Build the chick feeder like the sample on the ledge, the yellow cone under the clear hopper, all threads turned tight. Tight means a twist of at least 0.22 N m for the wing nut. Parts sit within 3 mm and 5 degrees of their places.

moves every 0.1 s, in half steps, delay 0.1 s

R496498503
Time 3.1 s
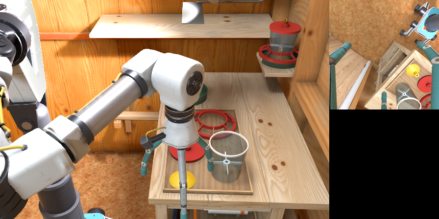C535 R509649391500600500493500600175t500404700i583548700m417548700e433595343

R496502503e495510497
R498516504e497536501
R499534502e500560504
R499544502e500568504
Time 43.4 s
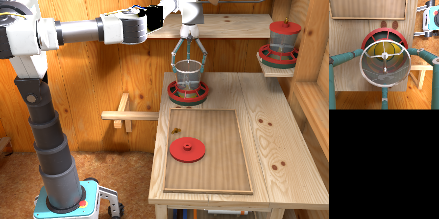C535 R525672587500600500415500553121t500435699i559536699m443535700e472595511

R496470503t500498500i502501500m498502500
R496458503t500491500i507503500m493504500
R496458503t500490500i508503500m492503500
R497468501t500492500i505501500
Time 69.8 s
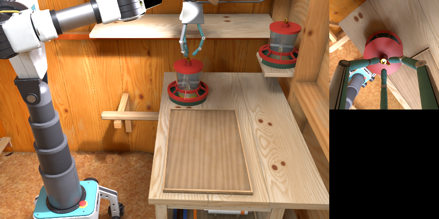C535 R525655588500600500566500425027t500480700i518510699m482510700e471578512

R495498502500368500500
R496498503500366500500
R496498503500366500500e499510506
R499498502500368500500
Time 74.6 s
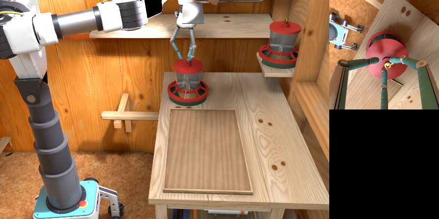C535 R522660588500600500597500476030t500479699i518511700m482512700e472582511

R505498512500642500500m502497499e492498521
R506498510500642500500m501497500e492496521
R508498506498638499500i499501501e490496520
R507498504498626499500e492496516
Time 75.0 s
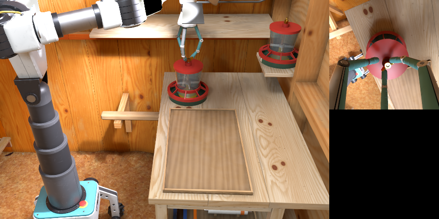C535 R523660589499600500532500405029t500479699i518511699m482511700e471581514

R505498503500606500500i499501501e495500513
R504498502501568498500
R499500502501532498500i499501500
hold
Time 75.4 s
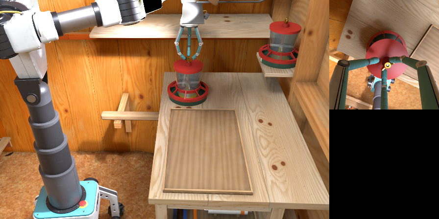C535 R525660590500600500484500401029t500479699i518511700m482510700e471581515

R497498501500502500500
Rm500498499
hold
R495498502498494499500
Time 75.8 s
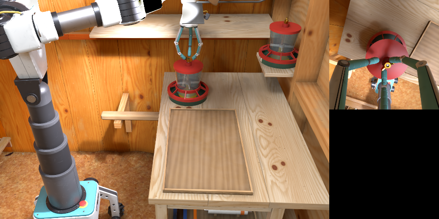C535 R525660590500600500483500401029t500479699i518511700m482510699e471581515

R493492501498468499500
R490484502500436500500
R489478499500404500500i500500499m500500501e502496496
R487478498500382500500i500499500m500501501e502498492
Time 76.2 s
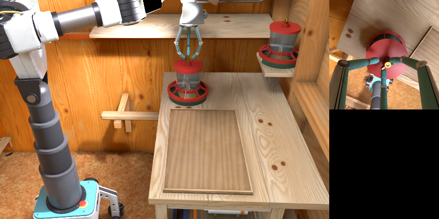C535 R524659590500600500517500401028t500479699i517512700m482509699e471580514

R487480495500372500500m500502500e504500488
R489484495500368500500m500501500e504502488
R492492494500368500500e504504493
R496494495500368500500e502506496
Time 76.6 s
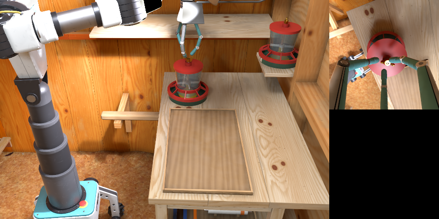C535 R522656589500600500583500445029t500479699i518511700m482510700e472580511

R497498496500368500500
R499498497500368500500
R500500496500368500500e503512504
R502498496500368500500
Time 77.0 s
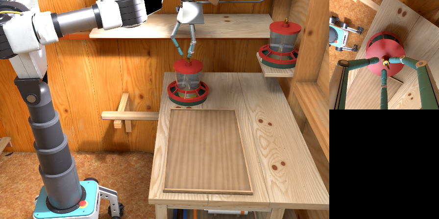C535 R522656588500600500597500525029t500479699i518511700m482510700e472582510

R502498496500368500500
R500498496500368500500e501508503
R500498496498368499500
R500498496498368499500
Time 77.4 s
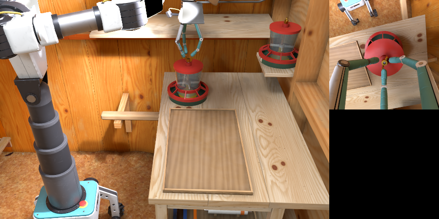C535 R523656587500600500556500583029t500479699i518511700m482510700e473583509

R500498496500368500500e500510500
R502498496500368500500
R502498496500368500500e499506502
R501498498500368500500
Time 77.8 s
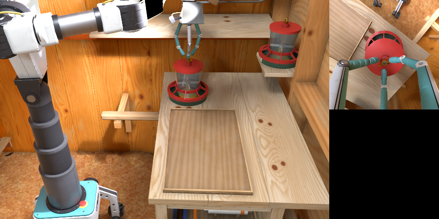C535 R524656586500600500467500594029t500479699i518511700m482510700e473584509

R499498497500368500500e498500499
R499498497500368500500
R499498497501368498500
R500498500501368498500
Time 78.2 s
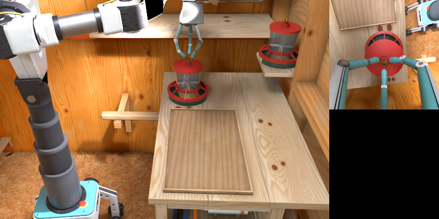C535 R524656585500600500412500548029t500479699i518511700m482510700e473585508

R498498499500368500500e500506504
R497500501500370500500
R496504503500382500500
R495514502500404500500
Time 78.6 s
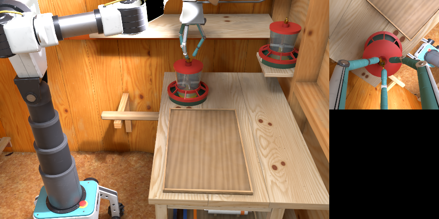C535 R525656585499600500408500460029t500479699i518511700m482510700e473586508

R495522502500468500500e500510500
R493524501501534498500e504508497
R490518502498590499500e499504497
R487506504498616499500
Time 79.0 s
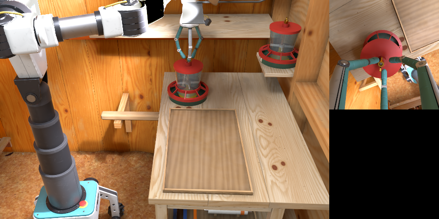C535 R524660585500600500409500458029t500479699i518511700m482510700e473588507

R487498507500628500500
R487500509500632500500t500501500
R491498509500632500500e499496506
R492498512500632500500e496494512
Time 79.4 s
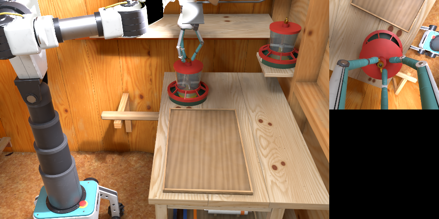C535 R522661586500600500411500545029t500478700i518511700m483511700e473588507

R494498512500632500500t500502500m499499500e496494516
R494498512500632500500m498498500e496498516
R498498513500632500500e495502518
R501498512500634500500e495500522
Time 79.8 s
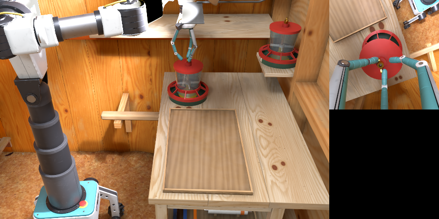C535 R522660588500600500472500596029t500479700i518511700m482510700e473587509

R501500512500634500500e494498521
R503500511500632500500
R505500507500632500500
R508498506500632500500
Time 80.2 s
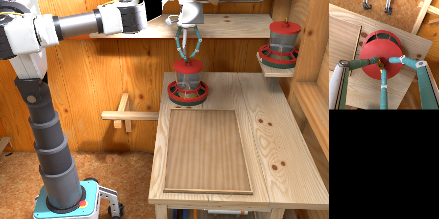C535 R523661589500600500544500590029t500479700i518511700m482510700e472586512

R509498505500632500500t500502499e493498519
R508498502500632500500e495498515
R507498499500632500500t500501499e496496512
R506498496500632500500
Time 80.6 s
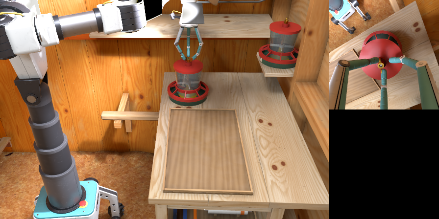C535 R525661589500600500598500518028t500480699i518511700m482511700e471586514

R507498495500632500500m500499500
R504498493500632500500e499498502
R502498492498634499500t500501500e498492499
R500498491498634499500e498490495
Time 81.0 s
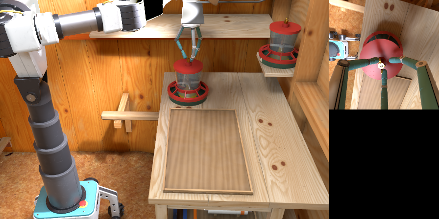C535 R527661588499600500580500439028t500479699i518511700m482511700e471585514

R498498490500632500500e502492492
R495500488500630500500t500501500m499498499e504496488
R494498490500618500500e505498491
R494496495498600499500e499494493
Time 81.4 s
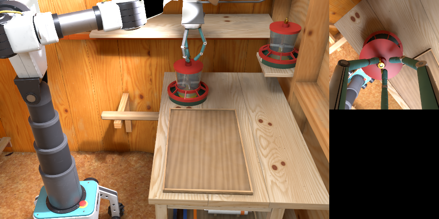C535 R527661586499600500511500401028t500479699i518511700m483511699e472583511

R495498497498564499500t500501500m498498500
R496498500t500501500m498498501
Rt500500501m498498501
R497498501500502500500t500500501
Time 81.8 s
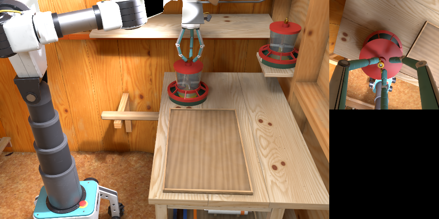C535 R526661585500600500483500401028t500479700i518511700m482510699e472583511

Rt500500499
R496498503t500500499m498499500
R496498503501494498500
R497490505501468498500
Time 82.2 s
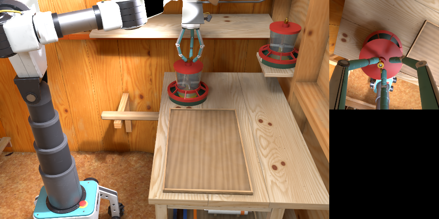C535 R526661586500600500486500401029t500479699i518511700m481509699e472583511

R499484506500434500500
R500478509500402500500m499500501
R498478513500382500500m500501500e494496521
R498480513500372500500m501501500
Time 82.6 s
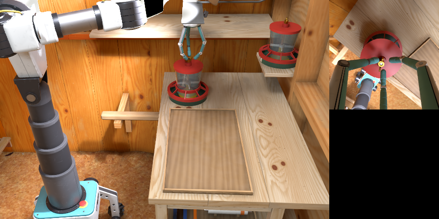C535 R527658587500600500536500407030t500479699i518511700m480509700e472583512

R496484512500368500500m502501500
R493492510500368500500
R492496507500368500500e496506507
R492498503500368500500e497502501
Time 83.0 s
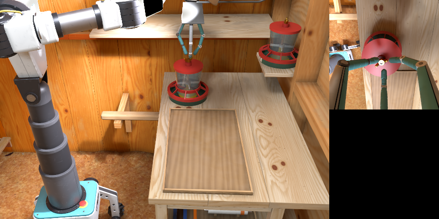C535 R526656588500600500596500473029t500479699i518511700m482510700e471583514

R493496501500368500500
R491498500500368500500
R491498500500368500500e500504500
R491498500500368500500e500502500
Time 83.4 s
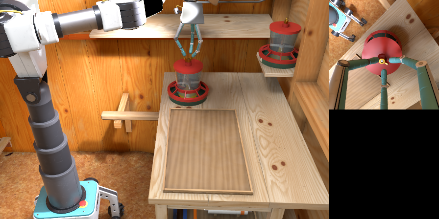C535 R525656588499600500590500544029t500479699i518511700m482510700e472584513

R491498500501368498500e504502497
R490498502500368500500e499506497
R490498502500368500500e500508500
R490500502500368500500e500508500
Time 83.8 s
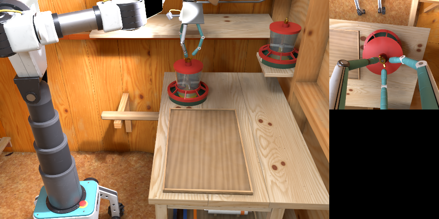C535 R524656588500600500528500596029t500479699i518511700m482510700e472584512

R490498502500366500500e500504500
R491498500500366500500e500502500
R490498502500368500500
R490498502500368500500
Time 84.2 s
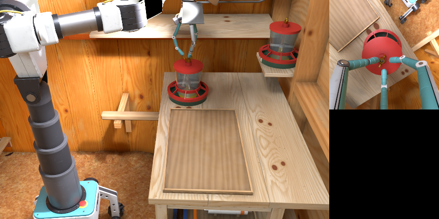C535 R523656588500600500439500579029t500479699i518511700m482510700e472584511

R492498503500368500500
R493498501500368500500
R494498499501368498500
R495498502501368498500
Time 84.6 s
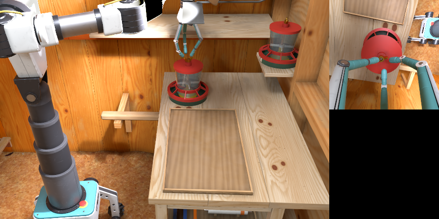C535 R522656588500600500402499518029t500479699i518511700m482510700e473586510

R496500500501370498500
R497504501500382500500e500494504
R496512503498404499500
R498520504498468499500
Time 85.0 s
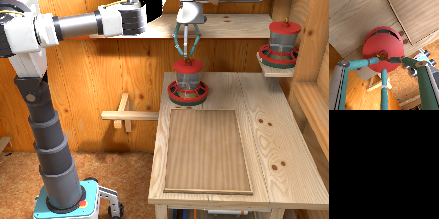C535 R522657588500600500418500443029t500479699i518511700m482510700e473586510

R499526506500534500500
R503520508500590500500e495508518
R506508510500618500500
R506500510500628500500
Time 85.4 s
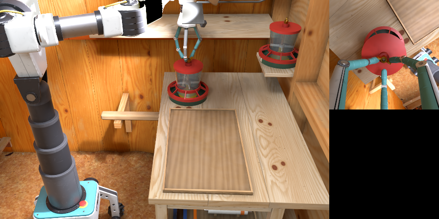C535 R523661589500600500400500494029t500479699i519511700m482510700e472588512

R506500505500632500500
R508500502500632500500e496498516
R509498500498632499500
R507498499498632499500i499500499
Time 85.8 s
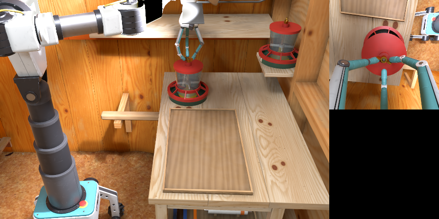C535 R525661590500600500428500569029t500479699i519511700m482510700e471588514

R506498496498632499500
R505498494500634500500e498500499
R504498493500634500500e498496499
R501498489500632500500e502494496
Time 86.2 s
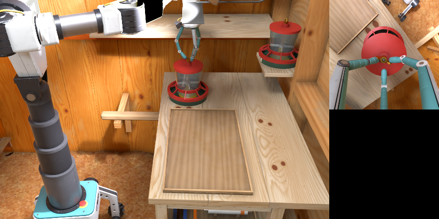C535 R527661588500600500503500600029t500479699i518511699m482510700e471588514

R498496490500632500500t500500501
R497500489500632500500
R494498490500632500500
R494498490500634500500e505498487
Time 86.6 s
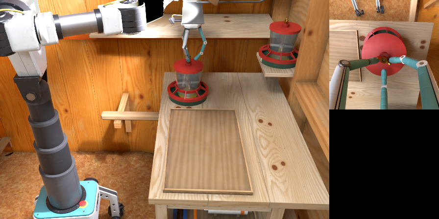C535 R527661586500600500576500565028t500480700i518511699m482510700e472588512

R490498493500634500500t500499500e505492487
R488498494500632500500
R487498495500632500500t500498500
R487498498500632500500
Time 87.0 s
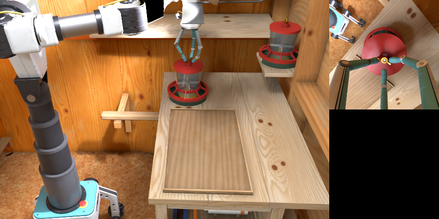C535 R525661585500600500600500498028t500480700i518511699m482510700e473587508

R487498500500634500500e503498495
R486498502500634500500t500498500i500500501e502494496
R487498504498632499500e499496502
R487498507500632500500e500498504
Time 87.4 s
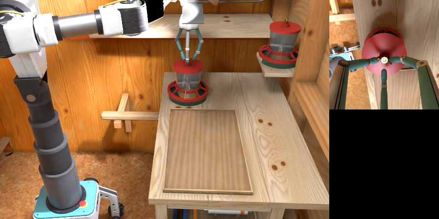C535 R523661585500600500566500424030t500479700i519511700m482510700e473586507

R489498508500628500500e499496506
R492500507500600500500i498500500
R493500505500568500500
R495500504500546500500i498500499
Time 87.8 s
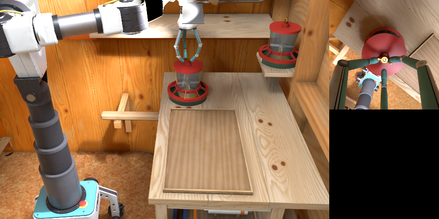C535 R522661586500600500506500400030t500478700i519510700m482510700e473585507

R495498506500538500500t500501500
R495498506500534500500i497500499e491446518
R495498504498524499500e486430520
R497496501
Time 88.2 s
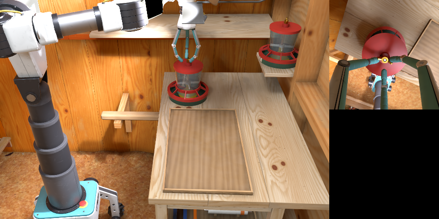C535 R522661587500600500485500401029t500479699i519511700m482510700e472578509

R497498501500504500500
R498498499i496500499
hold
Ri496500499
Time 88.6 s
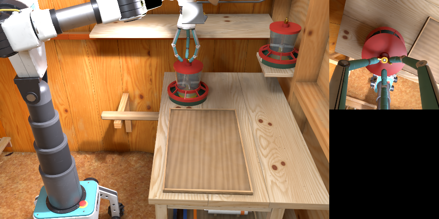C535 R522661586500600500483500401029t500479699i518510699m482510700e472576509

hold
R497496501500496500500
R498490499500470500500
R499484497500438500500e499498502
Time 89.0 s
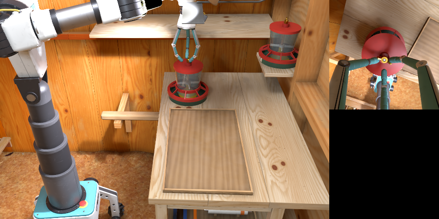C535 R522661586500600500489500401028t500479700i517511699m482510700e472576509

R500480496500406500500
R503478495500384500500i499500500
R507480495500374500500i502500501
R508484497500370500500e500512504
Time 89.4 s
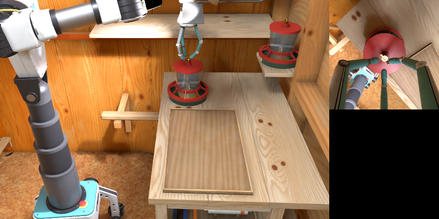C535 R523657585500600500561500421028t500479700i516511699m482510700e472577508

R507492499500368500500i502500500e499510511
R503496504500368500500e498512513
R500498504500368500500i501500500
R502498505501368498500
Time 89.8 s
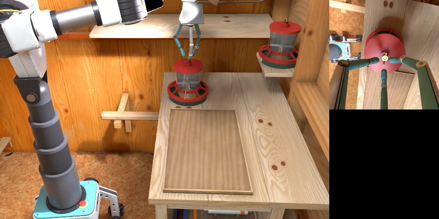C535 R524656585499600500600501491029t500479700i518511699m482510700e472579509

R501498507501368498500e499510511
R499498506500368500500
R498496508500366500500
R498498508500366500500
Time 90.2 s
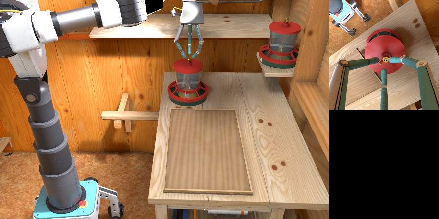C535 R525656586500600500580500560029t500479700i518511700m482510700e472581510

R501500507500368500500e495510515
R501498507499368497500
R500498509499368497500
R498496508500368500500e496510516
